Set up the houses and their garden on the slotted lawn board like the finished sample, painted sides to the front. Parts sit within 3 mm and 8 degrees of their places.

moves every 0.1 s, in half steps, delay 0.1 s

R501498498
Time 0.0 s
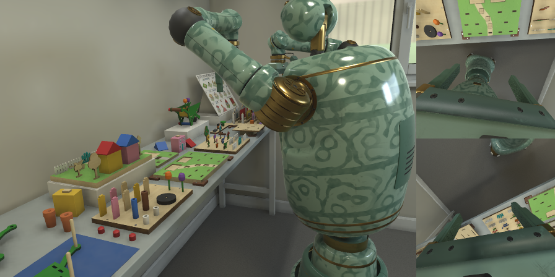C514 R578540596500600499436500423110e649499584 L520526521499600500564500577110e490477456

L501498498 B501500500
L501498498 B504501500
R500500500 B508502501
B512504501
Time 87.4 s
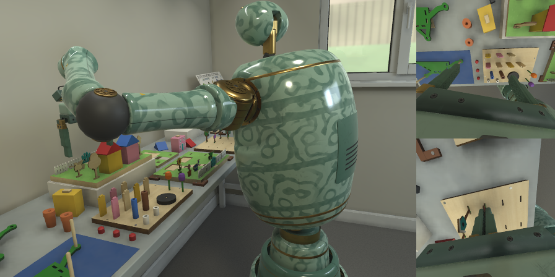C514 R524594640500600500592500461003e588528608 L422553443499600500562500579110e455520383

R487454470
R478474449
R469490427
R463498412e487490500
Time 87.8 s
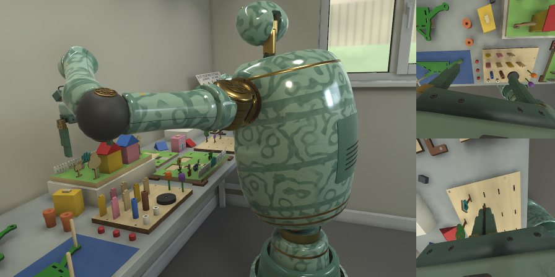C514 R521585634500600500592500460003e589524608 L422553443499600500562500579110e455520383

R457498403e477488500
R456500402e468486499
R457500401
R457500401
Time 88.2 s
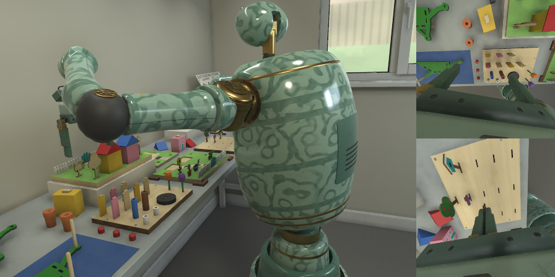C514 R513585614500600500592500460003e585522608 L422553443499600500562500579110e455520383

R457500401
R457500401
R457498401
R457498403
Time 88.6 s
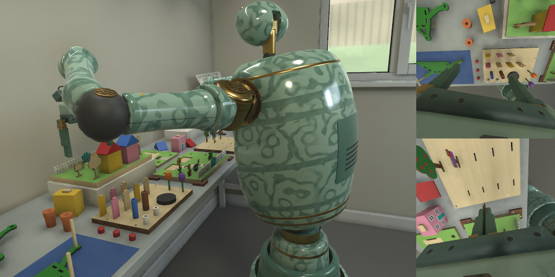C514 R504585593500600500592500460003e574520607 L422553443499600500562500579110e455520383

R456500402
R456500402
R459500404
R465504416
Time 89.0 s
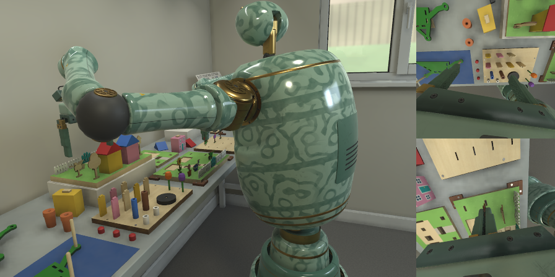C514 R494585572500600500592500460003e559518602 L422553443499600500562500579110e455520383

R474514438
R483526460
R491534478
R497532490
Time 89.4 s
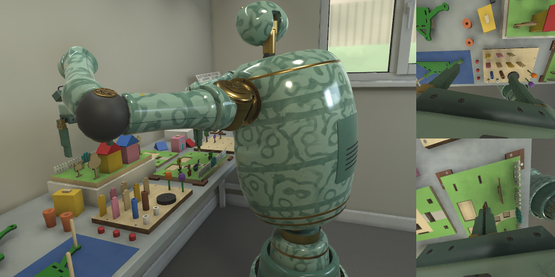C514 R488588558500600499592499460003e548519597 L422553443499600500562500579110e455520383

R500524497
R500514500
R502508501
R502504501
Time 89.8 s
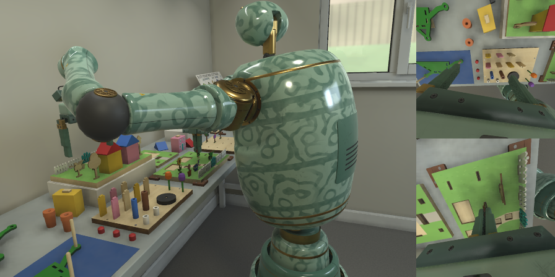C514 R488593556500600499592500460003e546522597 L422553443499600500562500579110e455520383

hold
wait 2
R501500498
R501502498
R501506498
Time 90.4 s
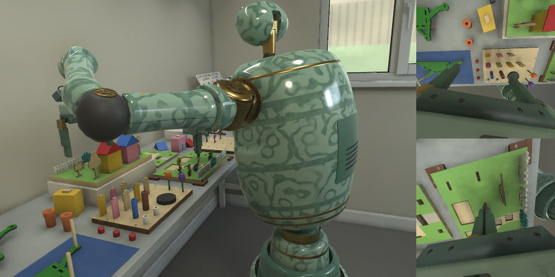C514 R488594557500600499592500460003e546523597 L422553443499600500562500579110e455520383

R500508500
R500508500
R500508500
R501508498
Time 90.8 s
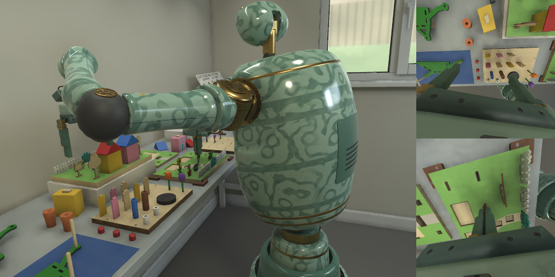C514 R488596556500600499592500460003e546524597 L422553443499600500562500579110e455520383

R501510498
hold
hold
R502504501500500500519
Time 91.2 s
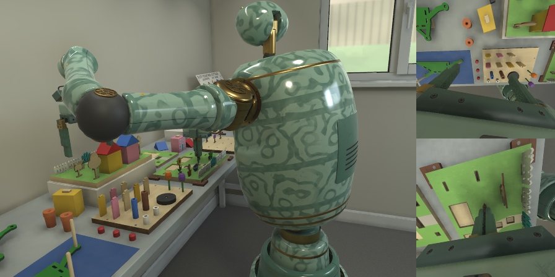C514 R488597556500600499592500460003e546525596 L422553443499600500562500579110e455520383

hold
hold
R500498500
R500494500
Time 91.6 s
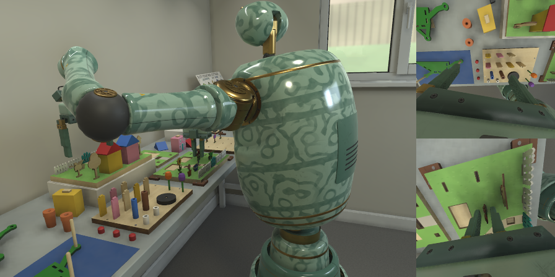C514 R488598556500600499592500460022e546526596 L422553443500600500562500579110e455520383

R500484500
R500472500
R502454501
R505442506
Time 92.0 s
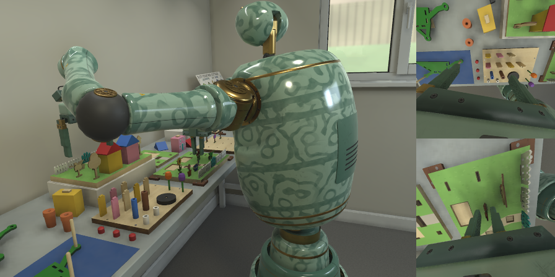C514 R488595557500600499592500460022e546524597 L422553443499600500562500579110e455520383

R509448524
R513466542
R519482569
R524494588
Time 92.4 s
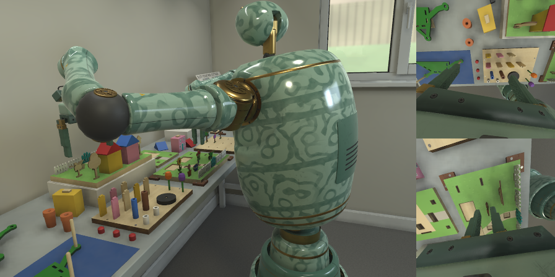C514 R489585562500600499592500460022e551518599 L422553443499600500562500579110e455520383

R529498599
R529498604
R531498606
R529498604
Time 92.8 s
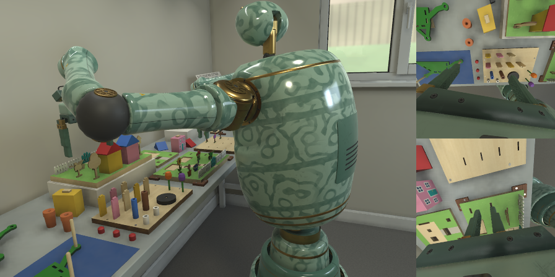C514 R495584582500600499592500460022e563519604 L422553443499600500562500579110e455520383

R529496604e544504511
R529496604e537502508
R529498604e531504506
R529500599
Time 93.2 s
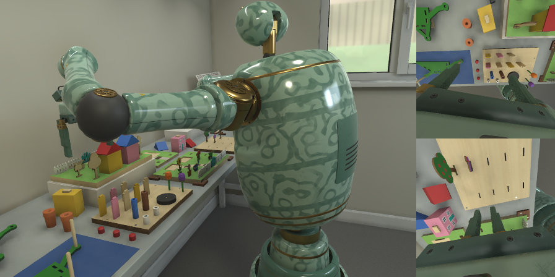C514 R501584605500600499592500460022e573521607 L422553443499600500562500579110e455520383

R522504584
R518510566
R512530541
R506546522
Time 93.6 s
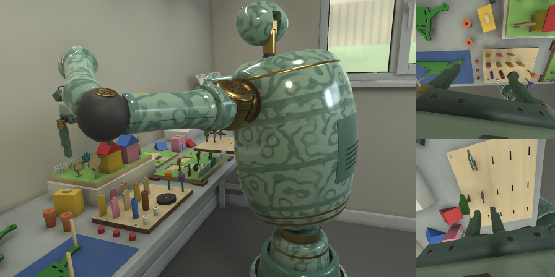C514 R506585623500600499592500461022e576523607 L422553443499600500562500579110e455520383

R501548508
R499540502
R500530500
R501522498
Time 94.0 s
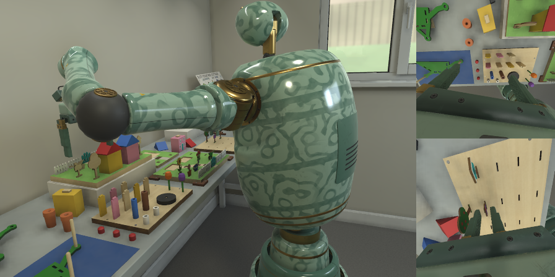C514 R506594626500600499592500460022e575528607 L422553443499600500562500579110e455520383

R501512498
R501506498
hold
hold
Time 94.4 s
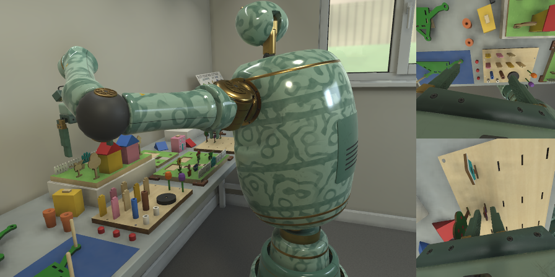C514 R506598626500600499592500460022e575530607 L422553443499600500562500579110e455520383

hold
R500498500500500500478
hold
hold
hold
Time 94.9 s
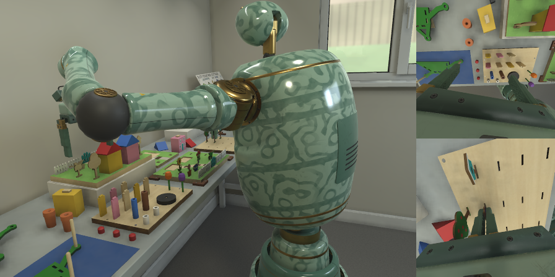C514 R506598626500600499592500460002e575530607 L422553443499600500562500579110e455520383

R500492500
R500480500
R501462498
R501444496
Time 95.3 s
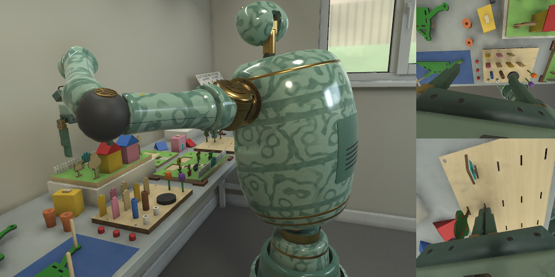C514 R506596626500600499592500460002e575529607 L422553443499600500562500579110e455520383

R498442486
R494456471
R490474450
R485488426e496482499
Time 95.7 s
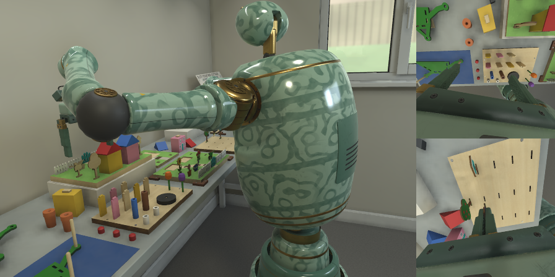C514 R506586623500600500592500460002e576524607 L422553443499600500562500579110e455520383

R481496408e490484497
R478500399e481488496
R478500396
R478502396
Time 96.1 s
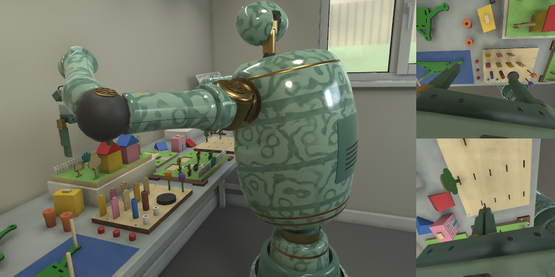C514 R502584605500600500592500460002e574521607 L422553443499600500562500579110e455520383

R478500399
R479500402
R482504414
R488516436
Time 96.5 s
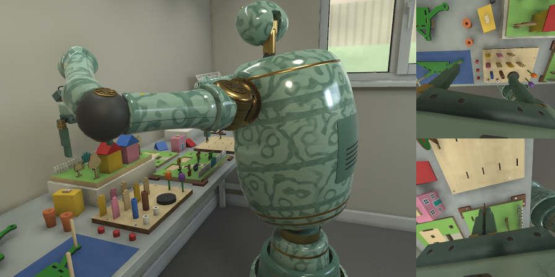C514 R497584583500600500592500460002e565519605 L422553443499600500562500579110e455520383

R493526460
R496532479
R499532492
R500524497
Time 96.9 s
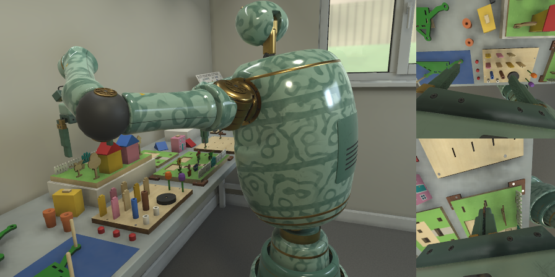C514 R495589573500600499592499460002e560521603 L422553443499600500562500579110e455520383

R500514500
R502508501
hold
hold
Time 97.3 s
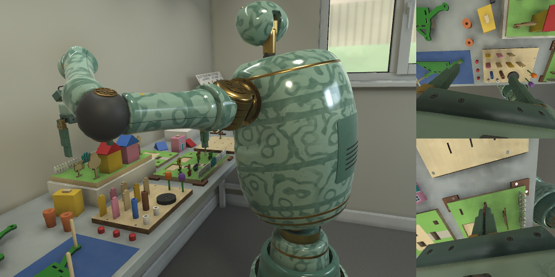C514 R495593573500600499592500460002e560524603 L422553443499600500562500579110e455520383

hold
R500500500
R500504500
R501506498
R501508498
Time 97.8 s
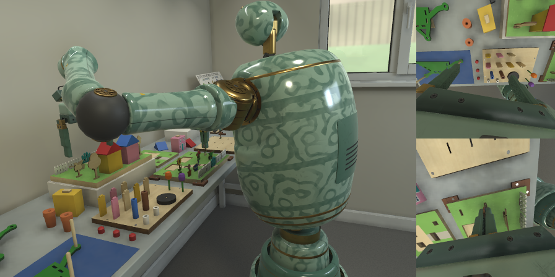C514 R495594573500600499592500460002e559524603 L422553443499600500562500579110e455520383

R501508498
R500508500
R500510500
R500510500
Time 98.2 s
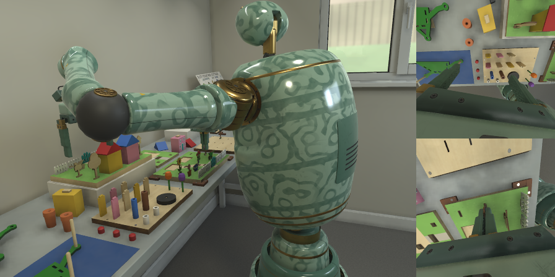C514 R495596573500600499592500460002e559525603 L422553443499600500562500579110e455520383

R500506500
hold
hold
R500500500
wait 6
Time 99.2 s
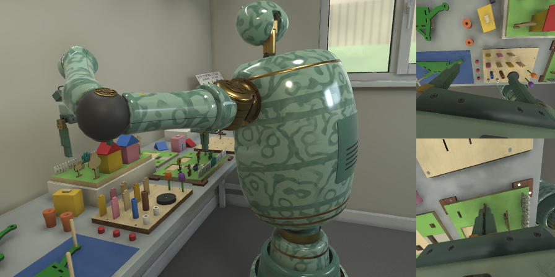C514 R495597573500600499592499460002e559526603 L422553443499600500562500579110e455520383

hold
R500500500500500500529
hold
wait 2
R501496498
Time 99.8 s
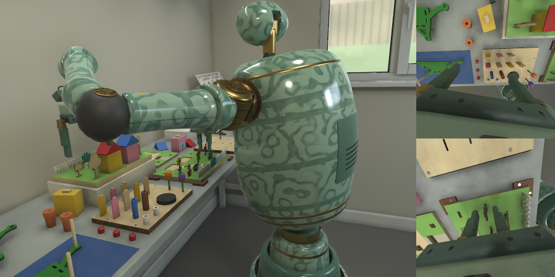C514 R495597573500600499592499460031e559526603 L422553443499600500562500579110e455520383

R503486500
R502470501
R500446503
R501430508
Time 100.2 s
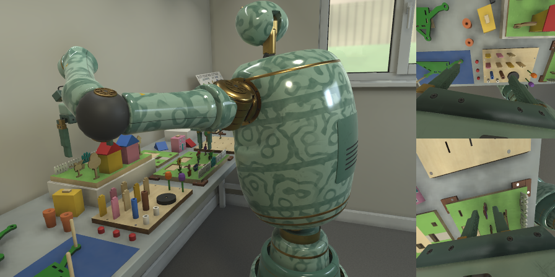C514 R495594573500600499592500460031e559524603 L422553443499600500562500579110e455520383

R502432527
R503444550
R504464578500500500500
R504478598
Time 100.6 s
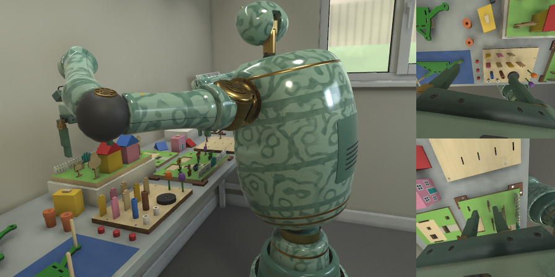C514 R495580579500600499592500460031e563517604 L422553443499600500562500579110e455520383

R504486608
R505490611
R503492612
R505492611
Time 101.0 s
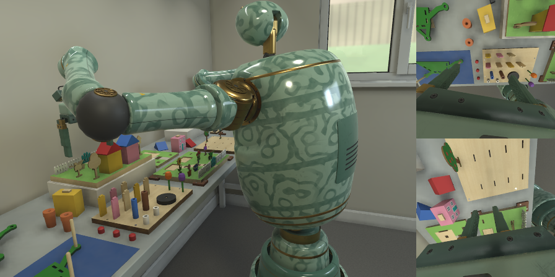C514 R495577598500600499592500460031e568518605 L422553443499600500562500579110e455520383

R504492605
R504496595
R501510573
R501528548
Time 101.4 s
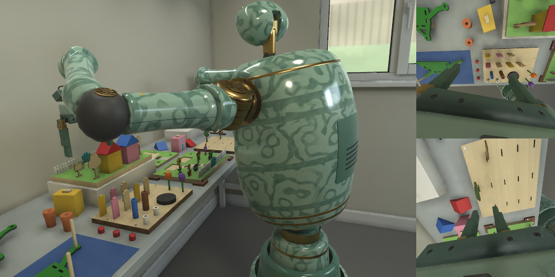C514 R496575624500600498592499460031e566520605 L422553443499600500562500579110e455520383

R499550524
R498564509
R499560502
R500548500e501516498
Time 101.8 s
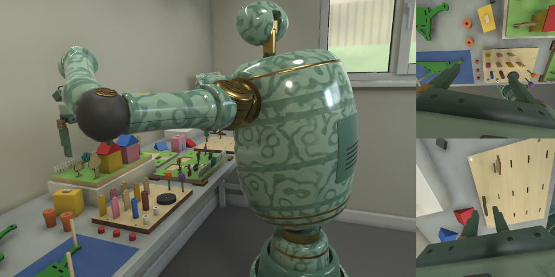C514 R496585631500600499592499460031e563526604 L422553443499600500562500579110e455520383

R501534498
R501522498
R500512500
R500504500
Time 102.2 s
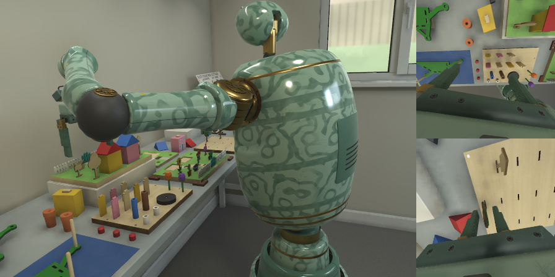C514 R496593630500600499592500460031e563529604 L422553443499600500562500579110e455520383

hold
hold
R503500500500500500468
hold
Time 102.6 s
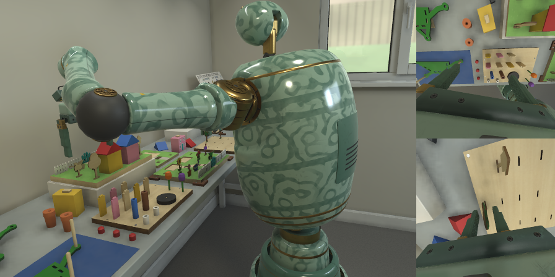C514 R496594631500600499592500460031e563529604 L422553443499600500562500579110e455520383

hold
R500498500
hold
R500490500
R500478500
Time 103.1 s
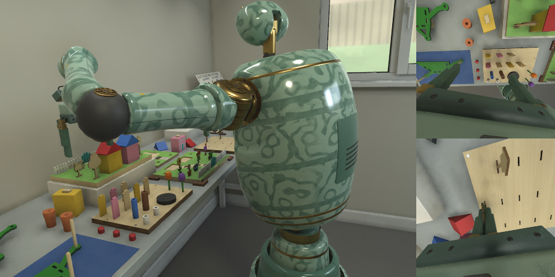C514 R496594631500600499592500460002e563529604 L422553443499600500562500579110e455520383

R500460497
R501442496
R498444486
R492456471
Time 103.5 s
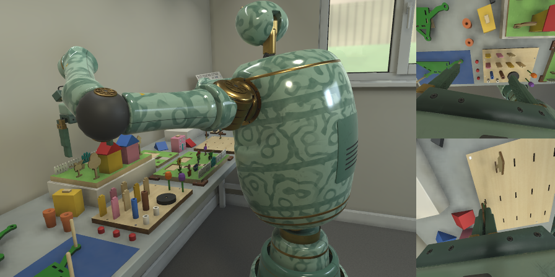C514 R496586630500600500592500460002e563526604 L422553443499600500562500579110e455520383

R482474447
R473490425
R468498409
R467500403
